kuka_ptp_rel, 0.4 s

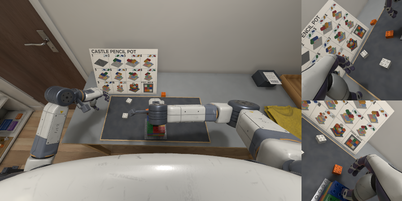R joints 48 25 -87 121 13 -97 90, 407 -19 113, -1 0 -100, 100 -2 -1, 41, tips 18 19 126, 23 74 126, 6 75 125, -10 40 66, -22 39 60. L joints -1 31 2 121 -133 81 162, 451 261 141, 1 0 -100, -82 57 -1, 54, tips 15 -12 125, 24 -81 125, 6 -81 125, -10 -40 66, -22 -39 60. Torso joints 759. Base. Head -1 58. Camera 118 -1 696, 53 -1 -85, -2 -100 0

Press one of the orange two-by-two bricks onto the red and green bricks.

R: PTP_REL {A1 0.60, A2 0.19, A3 1.17, A4 -0.25, A5 1.59, A6 -0.12, A7 -0.55}
R: GRIP(47.2)
R: SET_thumb({thumb_x -2.3, thumb_y -5.4, thumb_z -0.7})
R: SET_index({index_x 0.0, index_y 5.1, index_z 0.5})
R: SET_middle({middle_x 0.0, middle_y 4.9, middle_z 0.0})
L: PTP_REL {A1 -0.06, A2 0.00, A3 0.03, A4 0.03, A5 0.00, A6 -0.03, A7 -0.02}
L: GRIP(54.2)
